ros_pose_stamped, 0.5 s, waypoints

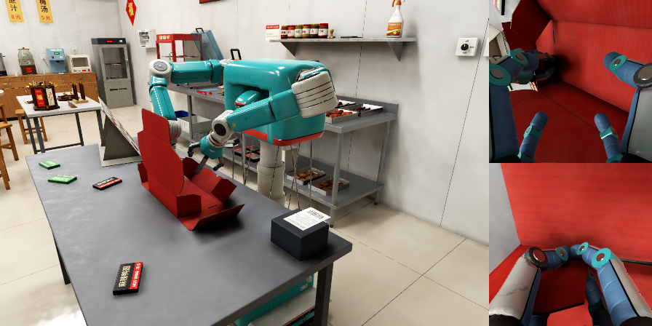R 459 -108 24, 21 1 -98, -71 69 -14, 1, tips 0 -6 123, 7 0 123, 0 8 123, -9 0 121. L 389 96 156, 5 -67 -74, -68 52 -52, 82, tips 0 49 123, 48 0 123, 0 -46 123, -49 0 123. Base. Camera 882 1049 547, -54 -77 -35, -82 58 -1
right_pose: {position: {x: 0.4594, y: -0.1081, z: 0.0235}, orientation: {x: -0.389, y: 0.915, z: -0.036, w: 0.098}}
right_gripper: {position: 0.0008}
right_thumb: {thumb_x: 0.0000, thumb_y: -0.0062, thumb_z: 0.1227}
right_index: {index_x: 0.0068, index_y: 0.0000, index_z: 0.1234}
right_middle: {middle_x: 0.0000, middle_y: 0.0080, middle_z: 0.1228}
right_ring: {ring_x: -0.0089, ring_y: 0.0000, ring_z: 0.1213}
left_pose: {position: {x: 0.3885, y: 0.0957, z: 0.1564}, orientation: {x: 0.350, y: -0.864, z: 0.345, w: 0.109}}
left_gripper: {position: 0.0822}
left_thumb: {thumb_x: 0.0000, thumb_y: 0.0495, thumb_z: 0.1232}
left_index: {index_x: 0.0481, index_y: 0.0000, index_z: 0.1230}
left_middle: {middle_x: 0.0000, middle_y: -0.0461, middle_z: 0.1231}
left_ring: {ring_x: -0.0486, ring_y: 0.0000, ring_z: 0.1232}
base: {forward: 0.0000, left: 0.0000, turn_left: 0.000}

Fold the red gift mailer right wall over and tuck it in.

right_pose: {position: {x: 0.4612, y: -0.1096, z: 0.0192}, orientation: {x: -0.387, y: 0.916, z: -0.038, w: 0.092}}
right_gripper: {position: 0.0000}
right_thumb: {thumb_x: 0.0010, thumb_y: 0.0098, thumb_z: 0.1127}
right_index: {index_x: -0.0172, index_y: -0.0010, index_z: 0.1064}
right_middle: {middle_x: 0.0020, middle_y: -0.0120, middle_z: 0.1088}
right_ring: {ring_x: 0.0086, ring_y: -0.0010, ring_z: 0.1103}
left_pose: {position: {x: 0.3555, y: 0.1300, z: 0.1468}, orientation: {x: 0.274, y: -0.782, z: 0.544, w: 0.133}}
left_gripper: {position: 0.0877}
left_thumb: {thumb_x: 0.0000, thumb_y: 0.0507, thumb_z: 0.1232}
left_index: {index_x: 0.0498, index_y: 0.0000, index_z: 0.1229}
left_middle: {middle_x: 0.0000, middle_y: -0.0498, middle_z: 0.1233}
left_ring: {ring_x: -0.0504, ring_y: 0.0000, ring_z: 0.1232}
